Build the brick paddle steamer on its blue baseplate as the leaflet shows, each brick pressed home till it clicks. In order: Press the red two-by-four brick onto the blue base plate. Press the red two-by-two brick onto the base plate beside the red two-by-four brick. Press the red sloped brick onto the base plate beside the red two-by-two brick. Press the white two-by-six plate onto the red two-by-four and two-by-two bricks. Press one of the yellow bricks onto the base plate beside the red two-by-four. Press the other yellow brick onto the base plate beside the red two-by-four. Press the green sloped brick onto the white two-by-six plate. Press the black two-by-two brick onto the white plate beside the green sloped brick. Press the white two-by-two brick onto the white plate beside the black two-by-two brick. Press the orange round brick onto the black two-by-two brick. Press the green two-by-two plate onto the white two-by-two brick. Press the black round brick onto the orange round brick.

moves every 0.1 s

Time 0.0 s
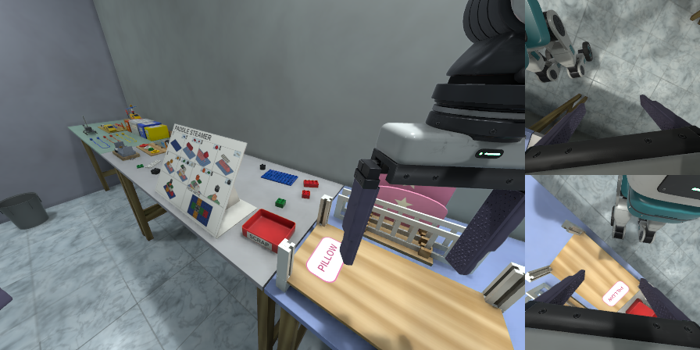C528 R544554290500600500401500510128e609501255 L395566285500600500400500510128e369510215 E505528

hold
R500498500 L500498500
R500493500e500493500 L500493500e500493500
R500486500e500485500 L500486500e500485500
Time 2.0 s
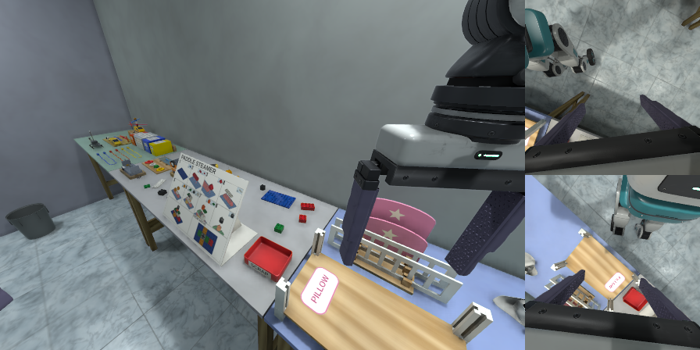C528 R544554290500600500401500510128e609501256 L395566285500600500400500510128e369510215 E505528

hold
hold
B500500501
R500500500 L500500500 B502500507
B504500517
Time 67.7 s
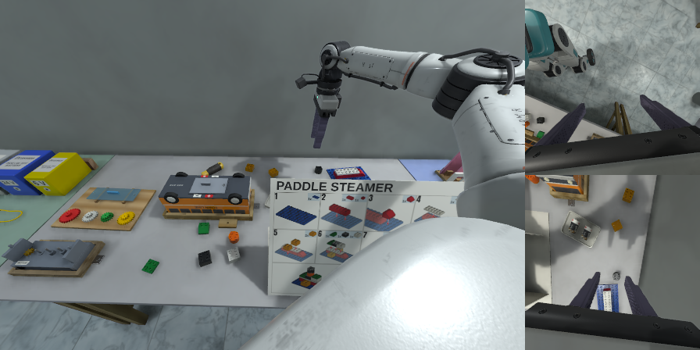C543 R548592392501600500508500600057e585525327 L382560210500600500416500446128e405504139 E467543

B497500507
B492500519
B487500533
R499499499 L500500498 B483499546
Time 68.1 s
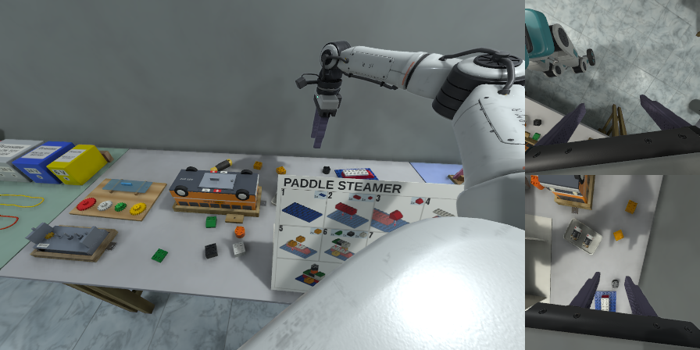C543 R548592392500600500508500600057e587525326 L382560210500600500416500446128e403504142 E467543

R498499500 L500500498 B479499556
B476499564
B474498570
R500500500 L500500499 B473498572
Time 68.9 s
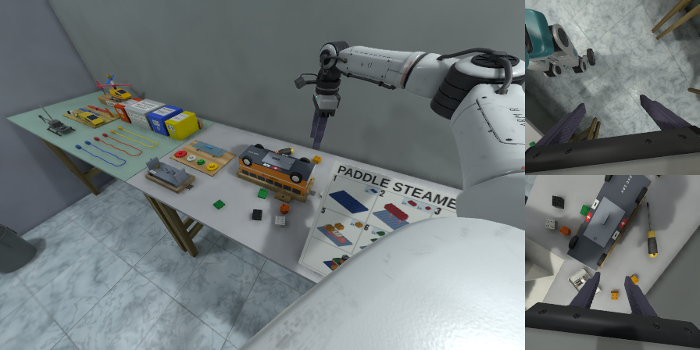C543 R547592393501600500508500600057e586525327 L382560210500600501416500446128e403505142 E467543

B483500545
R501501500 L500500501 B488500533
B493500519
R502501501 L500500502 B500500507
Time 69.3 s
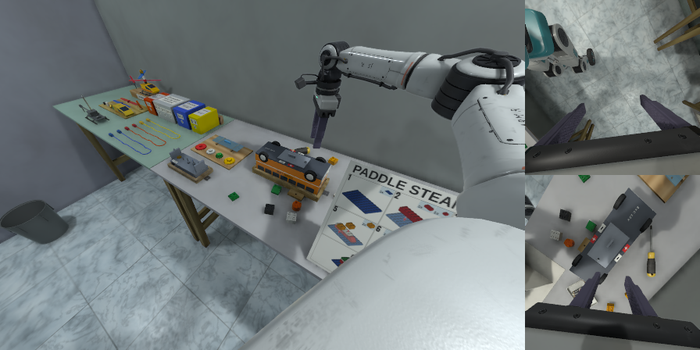C543 R547592392501600500508500600057e585525327 L382560210500600500416500446128e405505139 E467543

L500500502 B511500500
B526500499
B541500500
B550500500
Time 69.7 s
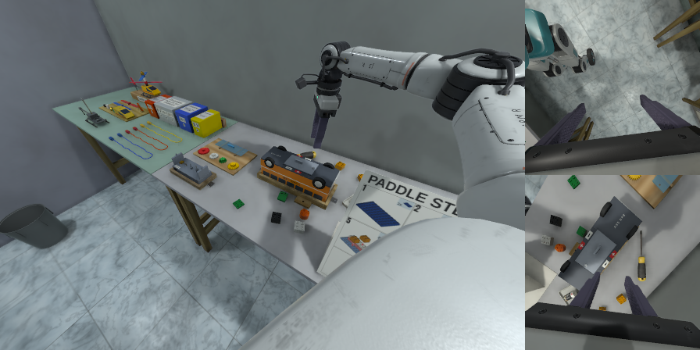C543 R548592393500600501508499600057e585525328 L382560210500600500416500446128e405505140 E467543

B554500500
B552500500
B544500501
B531500501
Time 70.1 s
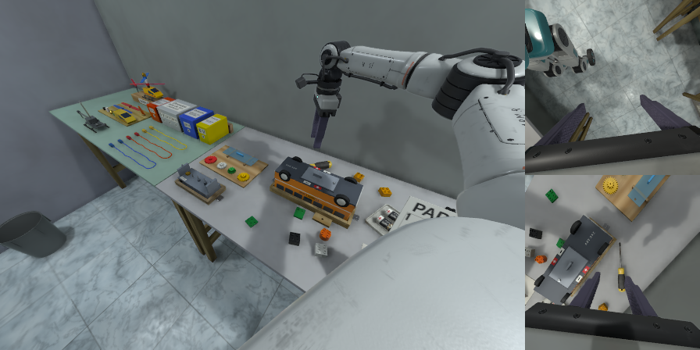C543 R548592392501600500508500600057e587525325 L382560210500600500416500446128e407504137 E467543

B516500500
B504500496
B501500486
B503500473
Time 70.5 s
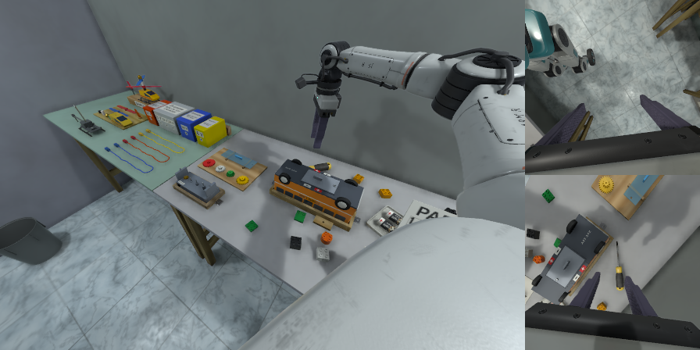C543 R548592392501600500508500600057e584525328 L382560210500600500416500446128e406505139 E467543

R501501501 L500500502 B507499460
L500500502 B511499449
R502500500 L500500502 B513500439
B514500433
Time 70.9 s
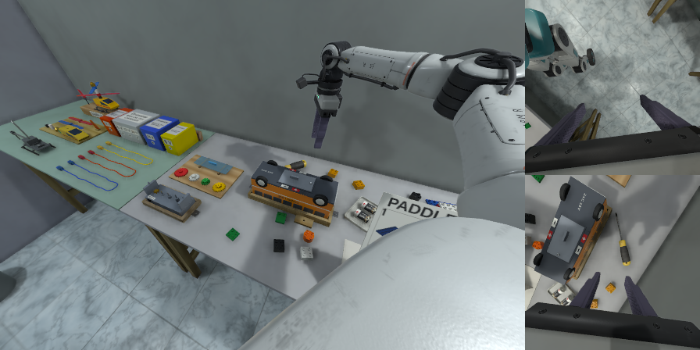C543 R548592392501600500508500600057e583525328 L382560210500600500416500446128e407504136 E467543

B514499429
B515499428
R501501500 B514499429
B513499432
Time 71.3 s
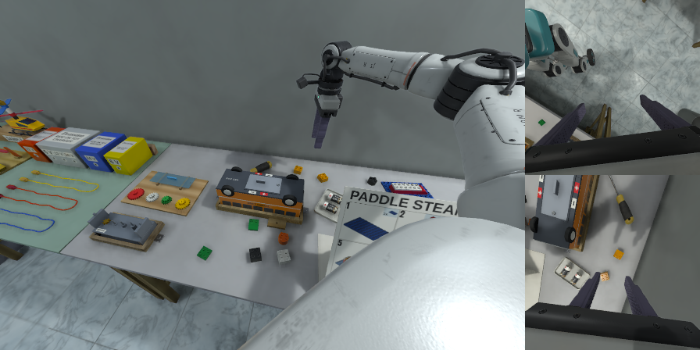C543 R548592392500600500508500600057e583525328 L382560210500600500416500446128e407504136 E467543

B512499439
B511499448
R499500500 B508500458
L500500499 B505500470
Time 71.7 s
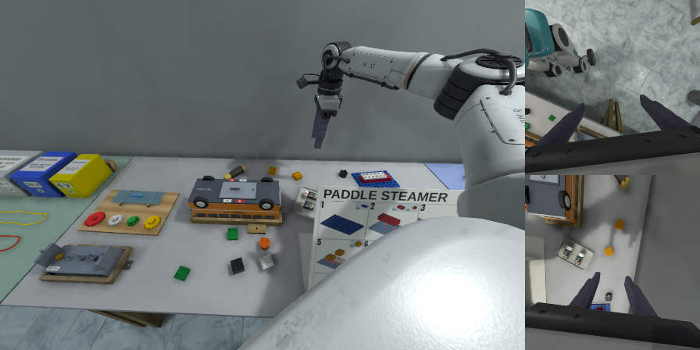C543 R548592392500600500508500600057e585525327 L382560210500600500416500446128e406504138 E467543

R499499500 B503500484
R498499500 L500500498
hold
hold
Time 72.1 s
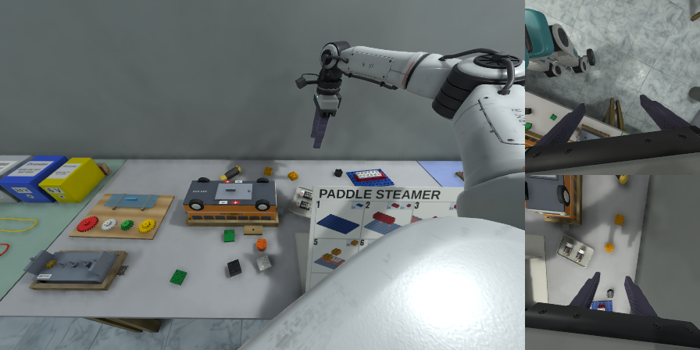C543 R548592392500600500508500600057e585525327 L382560210500600500416500446128e405505139 E467543

hold
hold
hold
hold
R498501499500508500500
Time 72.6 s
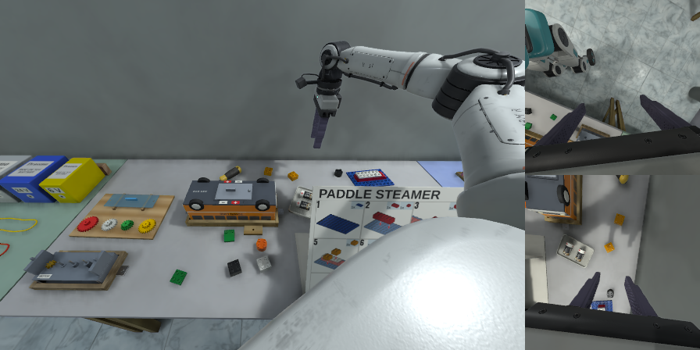C543 R548592392501600500509500600057e585525327 L382560210500600500416500446128e405505139 E467543

R496502497500516501500
R493504495500518501500
R492505494500518500500
R491505494500518500500
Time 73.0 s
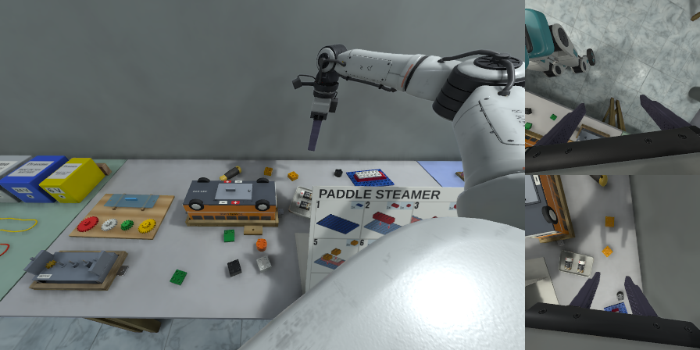C543 R545593390500600500533500594057e586526327 L382560210500600500416500446128e405505139 E467543

R490505494500518500500
R491505495500518500500
R491505495500518500500
R491505495500518500500
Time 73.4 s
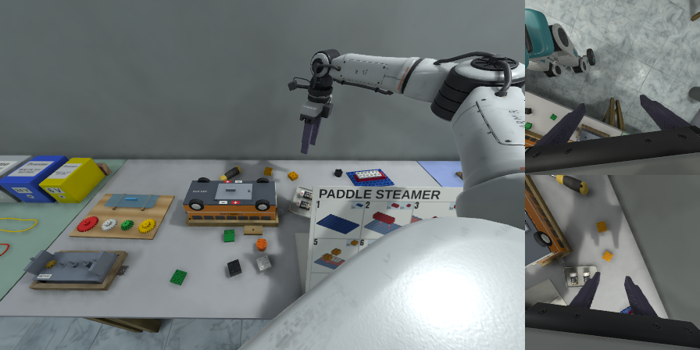C543 R540596388500600500561500579057e585526327 L382560210500600500416500446128e405505139 E467543

R490505495500518501500
R490505495500518501500
R490505495500518500500
R490505495500518500500e495496502
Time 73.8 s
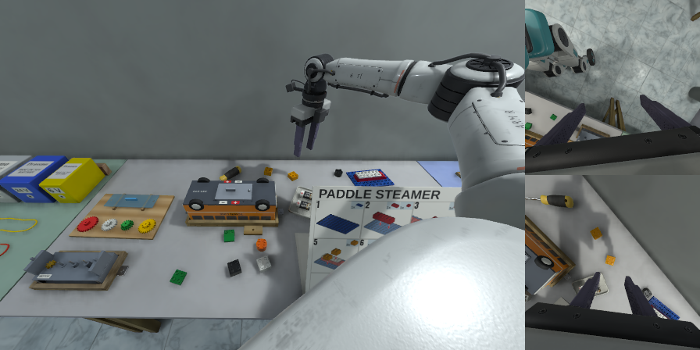C543 R536598386500600500580500559057e584527328 L382560210500600500416500446128e405505139 E467543

R490505496500518500500
R490505496500518500500
R491506496499518500500
R490506497500518500500
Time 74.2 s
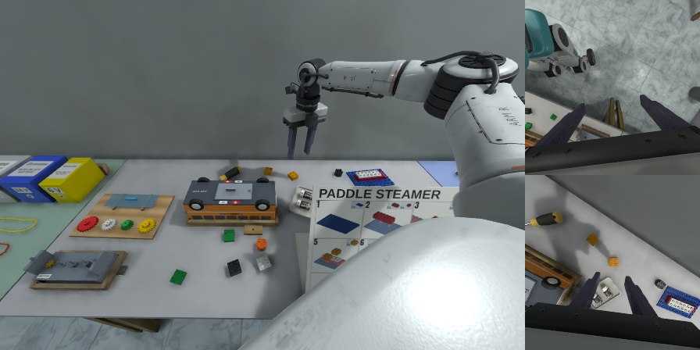C543 R532601384500600500594500535057e582526329 L382560210500600500416500446128e405505139 E467543

R490505497500518500500
R490505497500518500500
R490506498500518501500
R490506499500518501500
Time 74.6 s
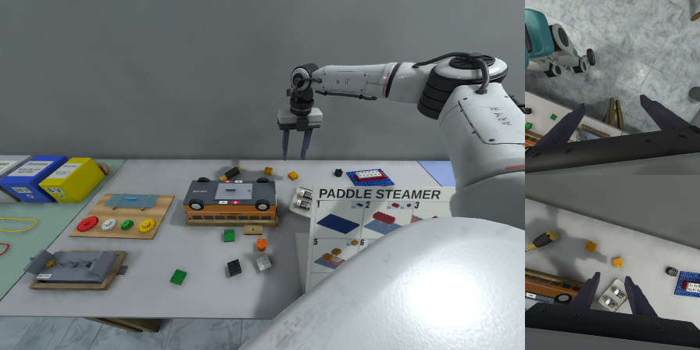C543 R528603383500600500599500511057e580526330 L382560210500600500416500446128e405505139 E467543

R490506499500518500500
R489505500500518500500
R489506501500518500500
R490506501500518500500
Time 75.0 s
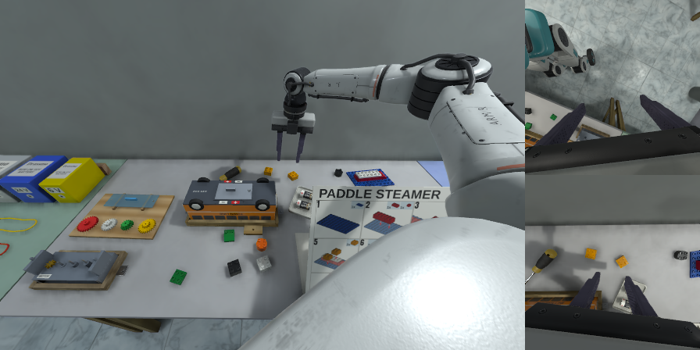C543 R522606383500600500598500479057e576526331 L382560210500600500416500446128e405505139 E467543

R490506502500518500500
R490505503500518500500
R490505504500518500500
R491506505500517500500
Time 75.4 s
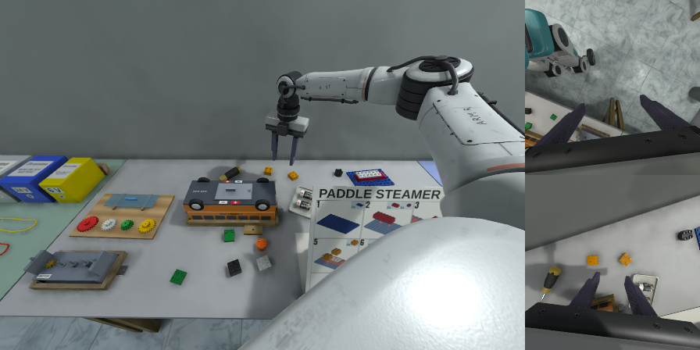C543 R518608384500600500588500453057e571527333 L382560210500600500416500446128e405505139 E467543

R491506506500517500500e488498502
R491505507501518500500
R492504507501518500500
R493505507500518500500
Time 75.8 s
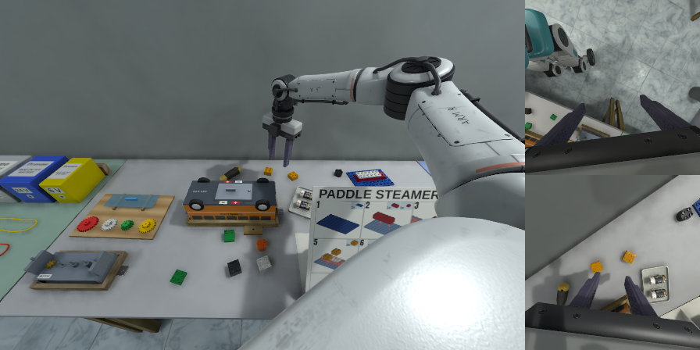C543 R514611387500600500572500431057e566528334 L382560210500600500416500446128e405505139 E467543

R492505508500518500500
R492506507500518500500
R492506507500518500500
R493506507500518500500
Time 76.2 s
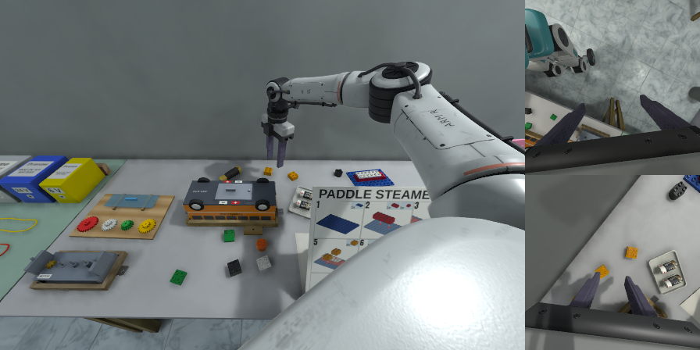C543 R511613391500600499550500413057e559530335 L382560210500600500416500446128e405505139 E467543

R493506507500518500500
R493507507501518500500
R494508507501518500500
R494508506500517500500
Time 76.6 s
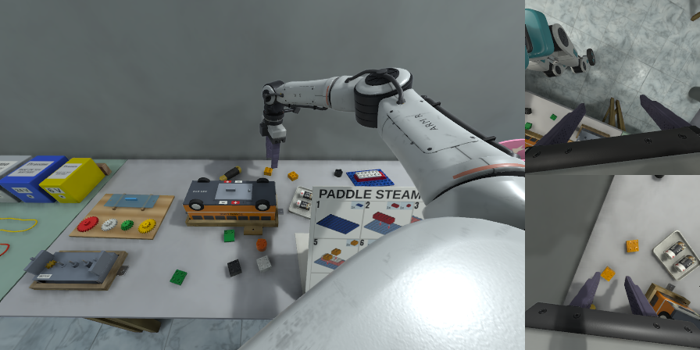C543 R508616393500600500527500404057e554532336 L382560210500600500416500446128e405505139 E467543

R494509505500517500500
R495510505500518500500
R496510505500518500500
R497510503500518500500
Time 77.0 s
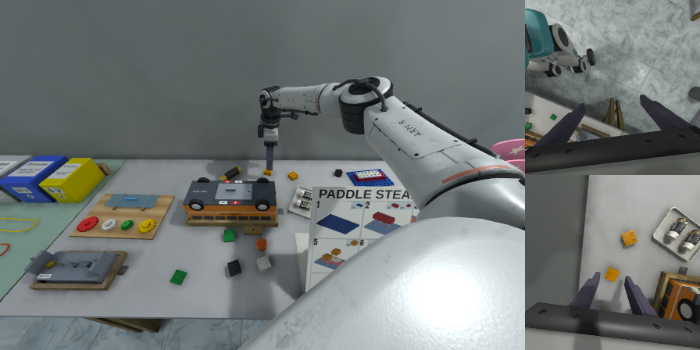C543 R506621396500600499496499400057e548536336 L382560210500600500416500446128e405505139 E467543

R498509502501517500500
R500507501501516500500
R500504500500513500500
R500502500500507500500
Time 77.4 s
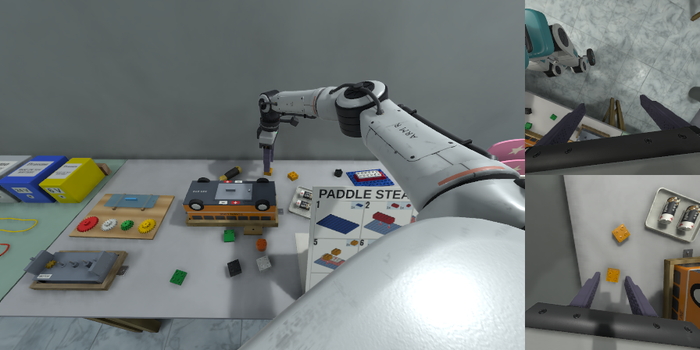C543 R505623396500600500475500403057e547537336 L382560210500600500416500446128e405505139 E467543

hold
hold
hold
R499509500500499500500
R499518499
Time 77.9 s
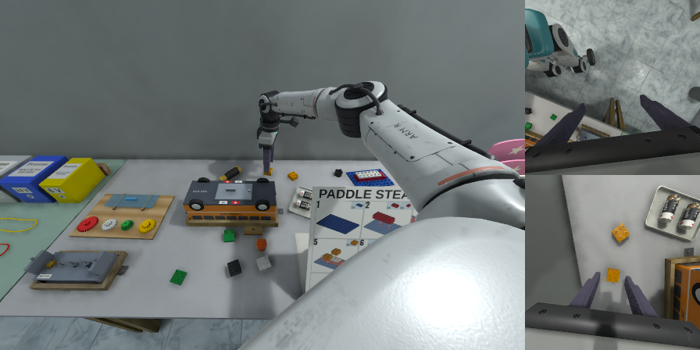C543 R505624396500600500474500403057e546538336 L382560210500600500416500446128e405505139 E467543

R499520499500499500500
R500515501
R500509500
hold
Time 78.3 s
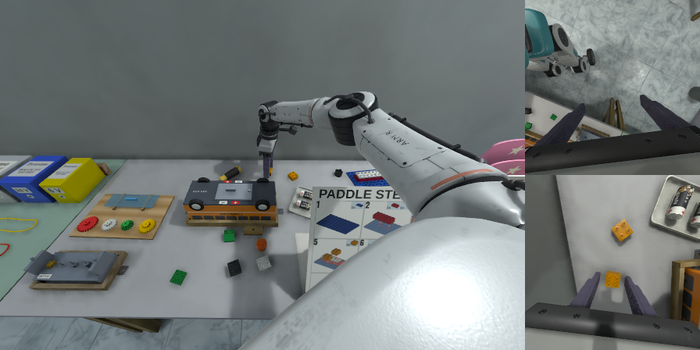C543 R505632396500600500475500403057e545542336 L382560210500600500416500446128e405505139 E467543

hold
R500500500500500500460
R500500500500500500460
R500500500500500500460
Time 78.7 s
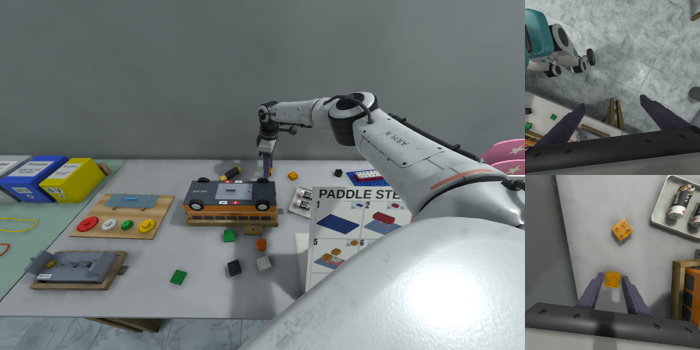C543 R505632396500600500475500403034e545542336 L382560210500600500416500446128e405505139 E467543

R500500500500500500460
R500500500500500500490
R500500500500500500490
R500500500500500500490
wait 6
R500489500
R503477500500501500500
